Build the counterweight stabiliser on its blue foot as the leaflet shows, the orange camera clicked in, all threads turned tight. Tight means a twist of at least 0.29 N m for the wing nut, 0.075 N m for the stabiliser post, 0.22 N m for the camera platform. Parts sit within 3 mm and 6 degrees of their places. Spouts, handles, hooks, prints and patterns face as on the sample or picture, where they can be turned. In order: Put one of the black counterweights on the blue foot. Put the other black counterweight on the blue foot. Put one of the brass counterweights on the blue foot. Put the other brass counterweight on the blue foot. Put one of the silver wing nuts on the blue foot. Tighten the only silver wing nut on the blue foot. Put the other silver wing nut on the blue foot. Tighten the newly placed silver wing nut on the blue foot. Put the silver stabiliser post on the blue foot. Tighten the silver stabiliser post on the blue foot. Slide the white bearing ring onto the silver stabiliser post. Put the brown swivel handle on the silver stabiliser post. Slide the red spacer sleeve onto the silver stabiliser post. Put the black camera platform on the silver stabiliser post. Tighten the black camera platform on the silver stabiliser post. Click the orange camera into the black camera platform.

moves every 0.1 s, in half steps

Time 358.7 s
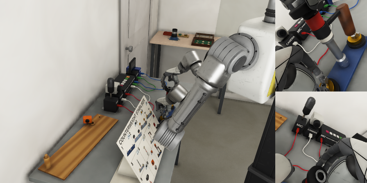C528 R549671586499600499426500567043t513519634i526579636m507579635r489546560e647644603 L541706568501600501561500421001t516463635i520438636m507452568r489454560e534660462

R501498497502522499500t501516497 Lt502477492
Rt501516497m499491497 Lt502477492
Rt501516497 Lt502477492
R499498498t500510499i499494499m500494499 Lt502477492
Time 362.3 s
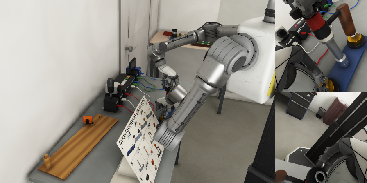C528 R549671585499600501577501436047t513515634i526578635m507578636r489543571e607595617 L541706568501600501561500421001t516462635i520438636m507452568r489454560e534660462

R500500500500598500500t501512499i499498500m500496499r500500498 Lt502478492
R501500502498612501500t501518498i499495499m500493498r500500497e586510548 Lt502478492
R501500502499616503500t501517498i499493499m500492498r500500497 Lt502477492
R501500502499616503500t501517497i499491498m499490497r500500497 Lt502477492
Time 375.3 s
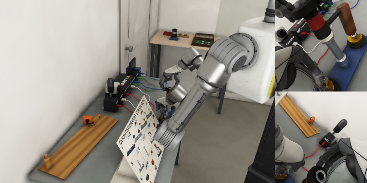C528 R549671586499600500400499505043t513519634i526578635m506578635r489547560e655628620 L541706568501600501561500421001t516463635i520438636m507452568r489454560e534659462

Rt500516498 Lt502477492
Rt500516498 Lt502477492
R501500497500510500500t500519496i499489498m500489497 Lt502477492
R501500497500530500500t500520496 Lt502477492
R500500500500548500500t500520496 Lt502477492
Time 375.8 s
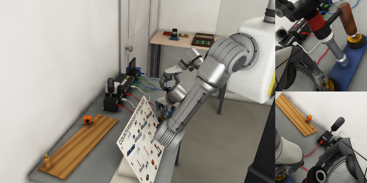C528 R549671586499600500401500514043t513519634i526578635m506578635r489547560e655631618 L541706568501600501561500421001t516463635i520438636m507452568r489454560e534660462

R499500498500556500500t500520496i498488498 Lt502477492
R499500498500548500500t500520496e477536465 Lt502477492
R499500498502528499500t500520496 Lt502477492
Rt500520496i498490498 Lt502478492
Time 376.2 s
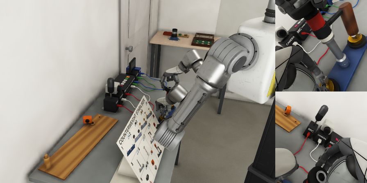C528 R549671586499600500410499543043t513519634i527577635m507578635r489547560e651638611 L541706568501600501561500421001t516462635i520438636m507452568r489454560e534660462

R503500501t500520496 Lt502478492
Rt500521496 Lt502478492
R503500501499508498500t500520496 Lt502477492
R503500501499518498500t500520496 Lt502477492
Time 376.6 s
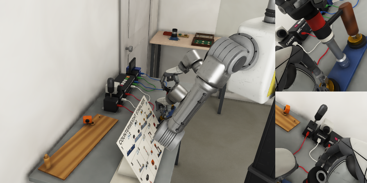C528 R549671586499600500410499543043t513519634i527577635m507578635r489547560e651638611 L541706568501600501561500421001t516463635i520438636m507452568r489454560e534660462

R501500502500522500500t500520496 Lt502477492
R503500501500516500500t500520496 Lt502477492
Rt501521496 Lt502478492
Rt501520496 Lt502478492
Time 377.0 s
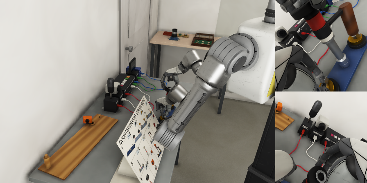C528 R549671586499600499415500552043t513519634i527578636m507578636r489547560e650640609 L541706568501600501561500421001t516463635i520438636m507452568r489454560e534660462

Rt501520496 Lt502477492
R500500500502512499500t501520496 Lt502477492
R500500500502534499500t501520496 Lt502477492
R502500499500540500500t501521496 Lt502477492
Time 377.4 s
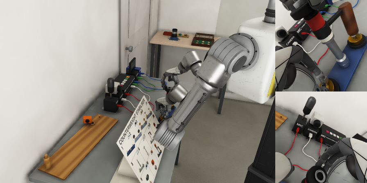C528 R549671586499600500423500563042t513519634i527578636m507577635r489547560e648642606 L541706568501600501561500421001t516463635i520438636m507452568r489454560e534660462

R499500496500526500500t501521496i497489497 Lt502477492
R499500498t501521496 Lt502478492
Rt501521496 Lt502478492
Rt501521496 Lt502477492
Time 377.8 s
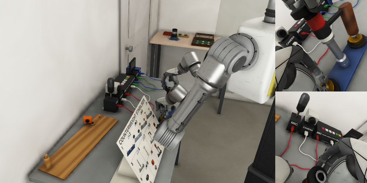C528 R549671586500600500427500568042t513519634i527577635m507577635r489547560e646644603 L541706568501600501561500421001t516463635i520438636m507452568r489454560e534660462

R502500499500512500500t501521496 Lt502477492
R502500499500534500500t501521496e475514474 Lt502477492
R502500499500540500500t501520496 Lt502477492
R502500499500526500500t501520496 Lt502477492
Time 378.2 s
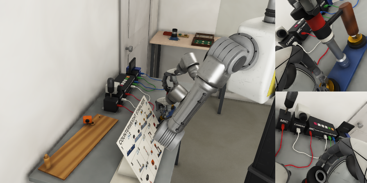C528 R549671586499600500441500580043t513519634i526578635m507578635r489547560e643646600 L541706568501600501561500421001t516463635i520438636m507452568r489454560e534660462

Rt501521496 Lt502477492
R499500498t501520496 Lt502478492
Rt501520496 Lt502477492
Rt501511498i499494499m500494498 Lt502477492
Rt500501500i500499500m500499500 Lt502477492
Rt500499500i500501500m500501500 Lt502477492
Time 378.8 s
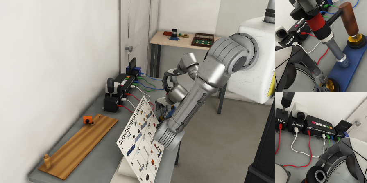C528 R549671586499600500442500581044t513518634i527578635m507578635r489547560e642646599 L541706568501600501561500421001t516463635i520438636m507452568r489454560e534660462

Lt502477492
R499500498499496498500t500499500i500501500m500501500 Lt502478492
R499500498499488498500i500501500 Lt502478492
R497500499500468500500t499496500i500504500m500504500 Lt502478492
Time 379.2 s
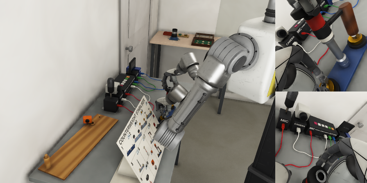C528 R549671586500600500439500579047t513517634i527580635m507580636r489547560e642646599 L541706568501600501561500421001t516463635i520438636m507452568r489454560e534660462

R500500500500434500500t499496500i499508500m500509500r500498505e546460559 Lt502477492
R500498500500408500500t500498500i499506500r500497507 Lt502478492
R502498499498398501500m500503500r500497507 Lt502478492
R499498498499396503500t500501500r500499506e543410585 Lt502478492
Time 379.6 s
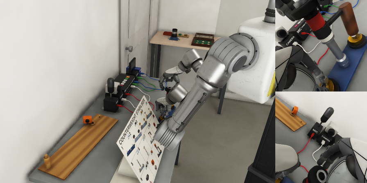C528 R549672585501600501403501525058t513514634i526587635m507588636r489543568e652635613 L541706568501600501561500421001t516463635i520438636m507452568r489454560e534659462

R499498498497394503500 Lt502477492
R500496500496414501500 Lt502478492
R501494502496456501500r500500501 Lt502478492
Lt502477492
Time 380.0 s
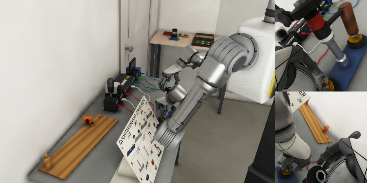C528 R549671586500600500403500477057t513514634i526587635m507587636r489544571e654618626 L541706568501600501561500421001t516463635i520438636m507452568r489454560e534660462

R499500498498498501500 L500520494t502477492
Lt502477492
Lt502478492
Rt501503500i500497500m500496500 Lt502478492
R497498497t501507500i500493500m500493500 Lt502478492
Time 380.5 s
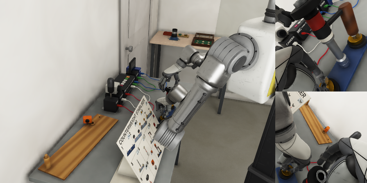C528 R549671586500600500403500476057t513514634i526587635m507587636r489544571e654618626 L541706568501600501561500421001t516463635i520438636m507452568r489454560e534660462

Rt502509500i500490500m500490500 Lt502477492
Rt500499500i500495500m500494500 Lt502477492
Rt500499500i500495500m500495500 Lt502478492
Rt501507499i499498500m500497499 Lt502478492
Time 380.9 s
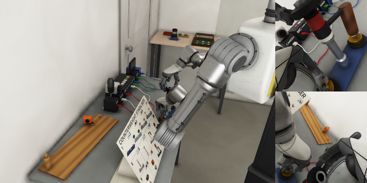C528 R548671585500600500403499476047t513516634i526579636m507579636r489544571e654618626 L541706568501600501561500421001t516463635i520438636m507452568r489454560e534660462

R499498498500510500500t502517498i499495499m500494498r500500497 Lt502478492
R500498500500532500500t502524496i499492498m500491497 Lt502477492
R500498500500548500500t502523496m500491497r500500497 Lt502477492
R498498501500556500500t502523495i499490498m499489496r500500497 Lt502477492
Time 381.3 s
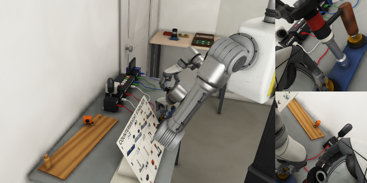C528 R549671585500600499400500499043t513519634i526577635m507578636r489544568e655624622 L541706568501600501561500421001t516462635i520438636m507452568r489454560e534660462

R497500499502550499500t502522495r500500497 Lt502478492
R497500499502530499500t502522496r500500497 Lt502478492
Rt502523496r500501497 Lt502478492
Rt502523495m500490497r500501497 Lt502478492
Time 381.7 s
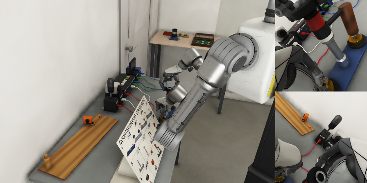C528 R548671586500600500401500516043t513518634i527577635m506577635r489544564e654630618 L541706568501600501561500421001t516462634i520438636m507452568r489454560e534660462

Rt502523495r500501497 Lt502478492
R499500498500512500500t502523495 Lt502478492
R499500498500532500500t502523495r500501498 Lt502478492
R499498498500540500500t502523496 Lt502478492
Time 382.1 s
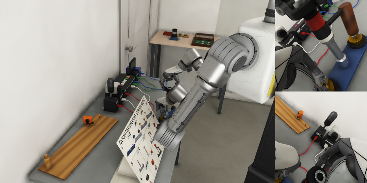C528 R548671586500600500404500529043t513518634i527577635m507577635r489545561e653633616 L541706568501600501561500421001t516462634i520438636m507452568r489454560e534660462

R499498496500528500500t502523496r499502499 Lt502478492
R499500498t502523496 Lt502478492
Rt502523495 Lt502478492
Rt502523495 Lt502478492
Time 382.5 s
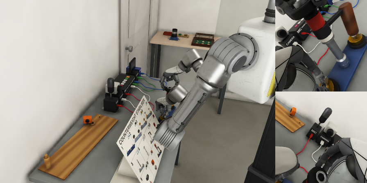C528 R548671586500600500407500536042t513519634i527577635m507578635r488547560e652636613 L541706568501600501561500421001t516462634i520438636m507452568r489454560e534660462

R499500498500512500500t502523495 Lt502478492
R500500500500532500500t502523495 Lt502478492
R500500500500540500500t502523496 Lt502478492
R499500498500526500500t502522496e482514483 Lt502478492
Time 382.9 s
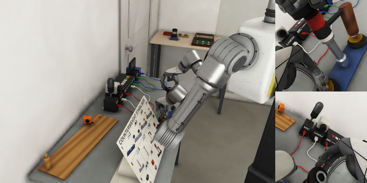C528 R548671585499600499415500552043t513519634i527576635m507579635r488547560e650639609 L541706568501600501561500421001t516462634i520438636m507452568r489454560e534660462

Rt503523496 Lt502478492
R501500502502504499500t503523496i497491498 Lt502478492
Rt503523496 Lt502478492
Rt503523495 Lt502478492
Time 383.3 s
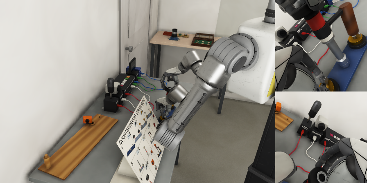C528 R548671585499600500415499553043t513519634i527576635m507579635r488547560e649640609 L541706568501600501561500421001t516462634i520438636m507452568r489454560e534660462

R501500502499512498500t503523495 Lt502478492
R501500504499532498500t503523495 Lt502478492
R501500504500540500500t503522496m499488497 Lt502478492
R500500500500526500500t503523496 Lt502478492
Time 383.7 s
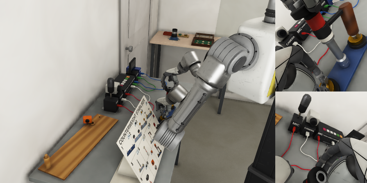C528 R548671586500600499425500567043t513519634i526577635m507578635r488547560e646643605 L541706568501600501561500421001t516462634i520438636m507452568r489454560e534660462

Rt503523495 Lt502478492
R500500500t503523496 Lt502478492
Rt503522496 Lt502478492
Rt504529493i498487497m500486496 Lt502478492
Rt504531492m500485495 Lt502478492
Rt504531492 Lt502478492
Rt504531492i497486496 Lt502478492
R500500500500508500500t504531492 Lt502478492
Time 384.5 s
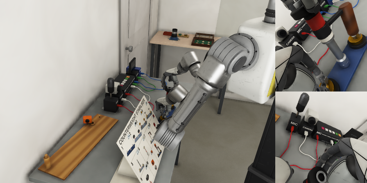C528 R548671586500600500428500569042t513519634i527576635m507578635r488547560e645643604 L541706568501600501561500421001t516462634i520438636m507452568r489454560e534660462

R500500500500520500500t504531492 Lt502478492
R500500500500528500500t504531492 Lt502478492
R500500500502532499500t504531492i497487497 Lt502478492
R502500499502528499500t504531492 Lt502478492
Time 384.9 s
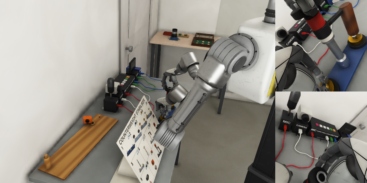C528 R548671586499600500439500579042t513519634i527576635m508579636r488547560e642646599 L541706568501600501561500421001t516462634i520438636m507452568r489454560e534660462

R503500501500518500500t504531492 Lt502478492
R503500503t504530492m498483495 Lt502478492
Rt504530492 Lt502478492
Rt504530492 Lt502478492
R503500503t502517497i498493499m500490498 Lt502478492
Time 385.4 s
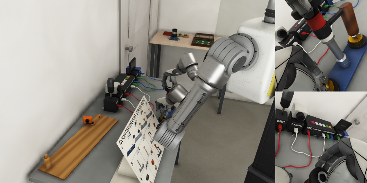C528 R548671585499600499444500583041t514520634i527575635m507579636r488547560e641647598 L541706568501600501561500421001t516462634i520438636m507452568r489454560e534660462

R501498502500500500500t500501500i500499500m500499500e497494505 Lt502478492
R500498500t500499500i500501500m501500500e497492505 Lt502478492
R500496500m500501500e497496503 Lt502478492
Rt500500499i500501500 Lt502478492
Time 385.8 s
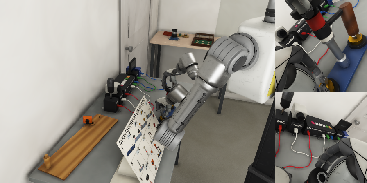C528 R548671585499600499444500583046t513517634i527577635m508581636r488547560e640646598 L541706568501600501561500421001t516462634i520438636m507452568r489454560e534659462

R500496500i500501500m500501500 Lt502478492
R500486500t499497500i500504500m500504500 Lt502478492
R500468500t499494500i499511500m500507499r500498505 Lt502478492
R506456506500496500500t499492500i499512500m499509499r500499505 Lt502478492
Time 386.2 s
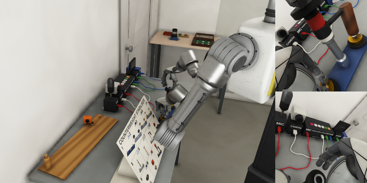C528 R548666585499600499444500583057t512513634i527585636m508586636r489546563e639646599 L541706568501600501561500421001t516462634i520438636m507452568r489454560e534660462

R518460524500490500500t499496500i499508500m499506499r500499506 Lt502478492
R529482545502484499500t500499500i499503500r501499506 Lt502478492
R537518564501482497500t500501500e573480546 Lt502478492
R537546564499482498500r500498504e581484537 Lt502478492
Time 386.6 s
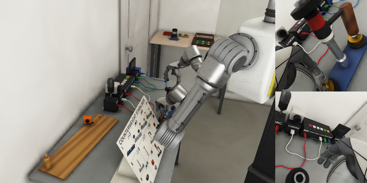C528 R554665596500600500435500576064t512510634i526590635m507591635r489544569e647642606 L541706568501600501561500421001t516462634i520438636m507452568r489454560e534660462

R528562550500486500500t500501500r500499502e571494520 Lt502478492
R518560530500490500500e552502507 Lt502478492
R511548513500494500500e533504498 Lt502478492
R504530505e518504497 Lt502478492
